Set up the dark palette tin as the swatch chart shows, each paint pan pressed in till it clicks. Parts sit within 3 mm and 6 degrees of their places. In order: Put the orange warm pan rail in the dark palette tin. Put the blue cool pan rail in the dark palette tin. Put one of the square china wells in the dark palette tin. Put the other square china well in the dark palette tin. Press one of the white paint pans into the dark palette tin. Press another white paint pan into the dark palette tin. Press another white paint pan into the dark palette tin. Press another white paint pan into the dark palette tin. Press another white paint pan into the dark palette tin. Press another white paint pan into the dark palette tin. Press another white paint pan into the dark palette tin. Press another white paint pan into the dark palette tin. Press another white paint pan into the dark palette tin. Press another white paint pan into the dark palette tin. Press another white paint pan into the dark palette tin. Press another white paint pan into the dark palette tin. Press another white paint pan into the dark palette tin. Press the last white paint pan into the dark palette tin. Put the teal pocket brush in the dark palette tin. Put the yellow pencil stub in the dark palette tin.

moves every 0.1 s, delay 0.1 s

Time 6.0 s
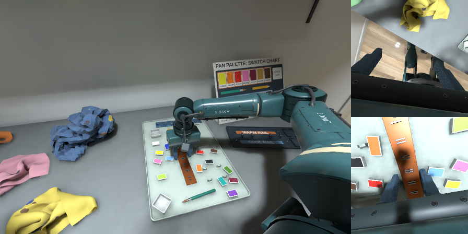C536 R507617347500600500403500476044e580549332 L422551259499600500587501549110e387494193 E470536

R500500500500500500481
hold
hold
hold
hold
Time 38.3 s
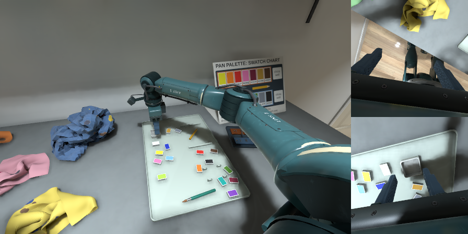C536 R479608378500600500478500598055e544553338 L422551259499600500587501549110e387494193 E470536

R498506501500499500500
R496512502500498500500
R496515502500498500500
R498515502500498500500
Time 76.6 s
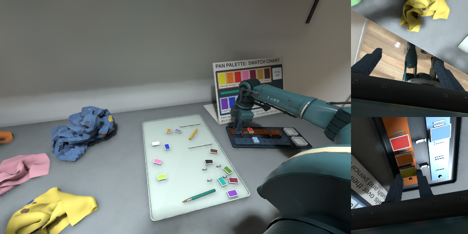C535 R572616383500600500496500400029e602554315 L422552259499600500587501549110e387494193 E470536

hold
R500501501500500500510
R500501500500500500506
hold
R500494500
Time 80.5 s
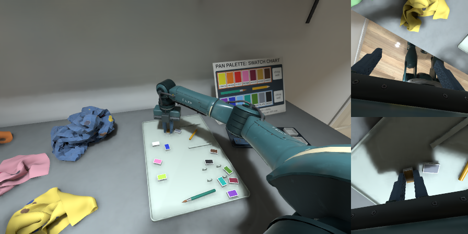C536 R493617383500600500598500482018e550565335 L422552259499600500587501549110e387494193 E470536

R503484500
R516478498
R533479496500499500500
R551487494500498500500
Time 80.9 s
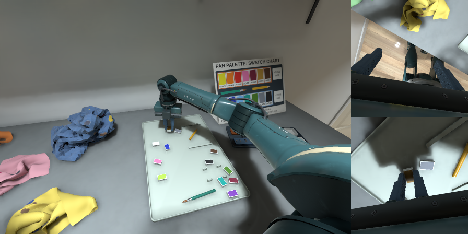C536 R497610383500600500598500482018e558562336 L422552259499600500587501549110e387494193 E470536

R562495493499498500500
R568499492499498500500
R569500492499498500500
R568500493499497500500
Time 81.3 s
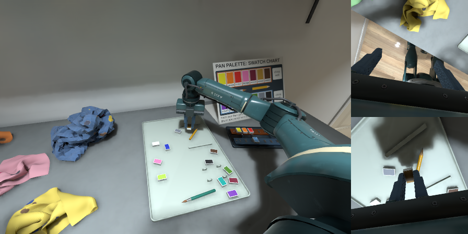C536 R524608380500600500599500486018e582560328 L422552259499600500587501549110e387494193 E470536

R568500494
R568500497500498500500
R569500499500497500500
R568500502500497500500
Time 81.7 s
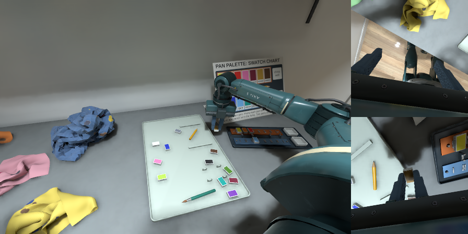C536 R553608378500600500599500489018e601553316 L422552259499600500587501549110e387494193 E470536

R568500505500498500500
R568500506500498500500
R568500507500498500500
R567502507500498499500
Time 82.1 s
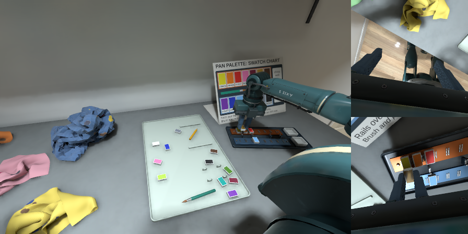C536 R582608379499600500600501493018e609546308 L422552259499600500587501549110e387494193 E470536

R563504507500498499500
R548509504
R531513503500499500500
R514510502
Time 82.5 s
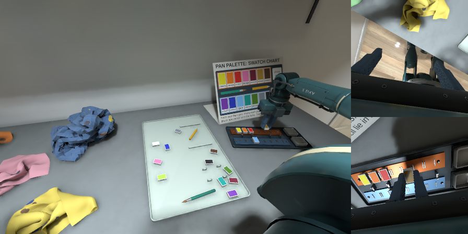C536 R606610381500600500600500495018e610545307 L422552259499600500587501549110e387494193 E470536

hold
hold
hold
R500500500
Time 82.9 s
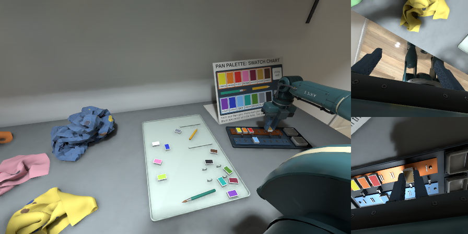C536 R608612382500600500600500495018e610546307 L422552259499600500587501549110e387494193 E470536

R500502500
R500504500
R500506500
R500506500
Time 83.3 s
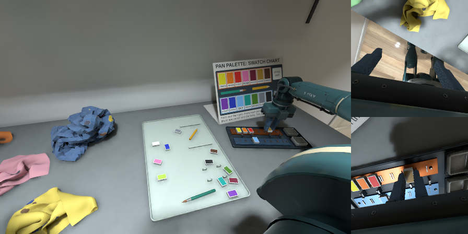C536 R608614382500600500600500495018e610546307 L422552259499600500587501549110e387494193 E470536

R500505500
R500505500
R500505500
R500505500
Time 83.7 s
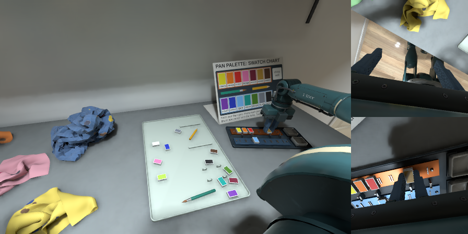C535 R609615382500600500600500495018e609547308 L422552259499600500587501549110e387494193 E470536

R500507500
R500510500
R500512500
R500501501
hold
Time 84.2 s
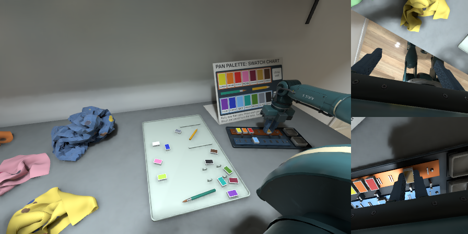C535 R609616382500600501600500495018e610547308 L422552259499600500587501549110e387494193 E470536

hold
hold
hold
hold
R500501500500499500510
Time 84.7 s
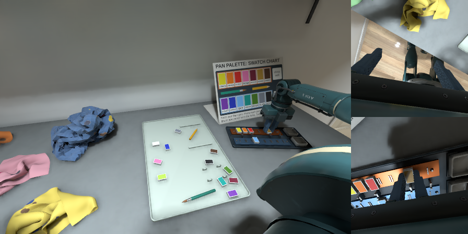C535 R609616382500600500600500495018e609547308 L422552259499600500587501549110e387494193 E470536

R499501500500499500506
hold
hold
R500499500
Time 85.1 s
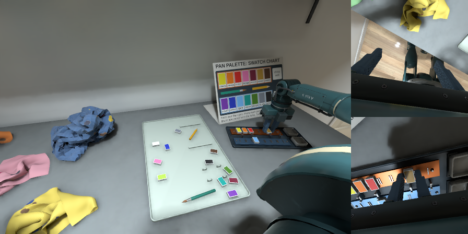C536 R608616382500600500600500496024e609547308 L422552259499600500587501549110e387494193 E470536

R500491500
R496484499
R482484493500501500500
R465488488500502500500
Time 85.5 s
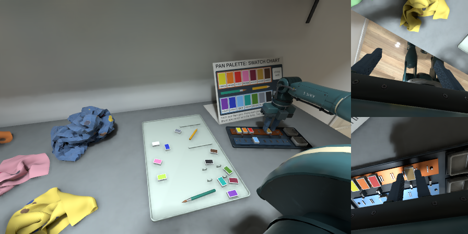C536 R607611381500600500600500496024e610545306 L422552259499600500587501549110e387494193 E470536

R449494483500502500500
R440498479500503500517
R437501478500503500500
R436501478500503501500
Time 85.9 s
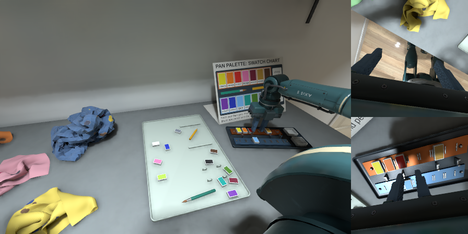C536 R584609374501600500600499492033e612543305 L422552259499600500587501549110e387494193 E470536

R436501478500503501500
R435500478499504500500
R436500479499504500500
R436500479500504501500
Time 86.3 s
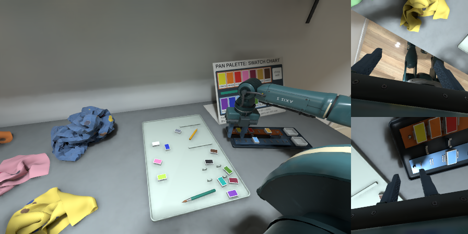C536 R557609365501600500599499487041e607550311 L422552259499600500587501549110e387494193 E470536

R436500478500504501500e474521523
R436500478500503500500
R436500479500503500500
R437501479500504500500
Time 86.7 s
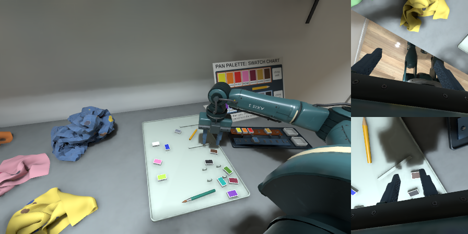C536 R529609356500600500598500482041e593560321 L422552259499600500587501549110e387494193 E470536

R437500478500504500500
R436500478500503501500
R437500479500503501500
R441501480e447506515
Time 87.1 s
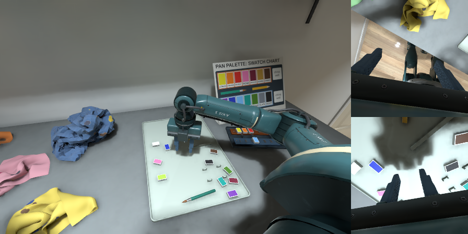C536 R502609347500600500597500477041e571569330 L422552259499600500587501549110e387494193 E470536

R453502484500502500500e458497512
R469503490e472496507
R485503495e486500502
hold
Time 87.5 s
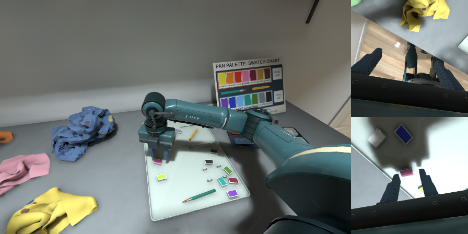C536 R484610341500600500597500475041e557568334 L422552259499600500587501549110e387494193 E470536

R500500500
hold
R500502500
R501509500500501500500
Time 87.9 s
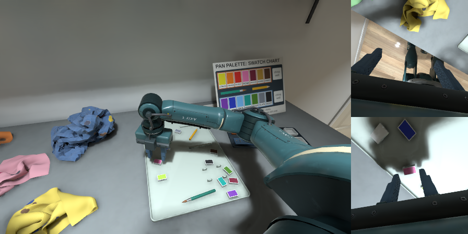C536 R483610341500600500597500475041e557568334 L422552259499600500587501549110e387494193 E470536

R501516501
R500517501
R500513500
R500507499
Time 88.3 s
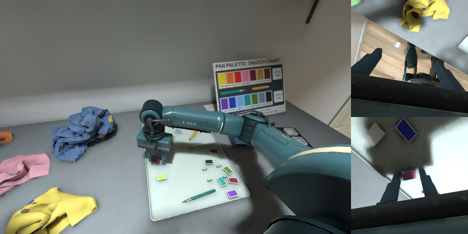C536 R484617341500600500596500474041e558571333 L422552259499600500587501549110e387494193 E470536

hold
hold
R500500500500500500478
hold
hold
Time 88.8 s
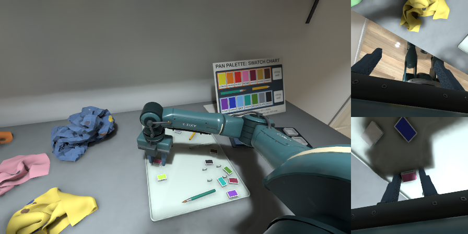C536 R484617341500600500596500474030e558571333 L422552259499600500587501549110e387494193 E470536

hold
hold
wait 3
R500492500
R502483501500501500500
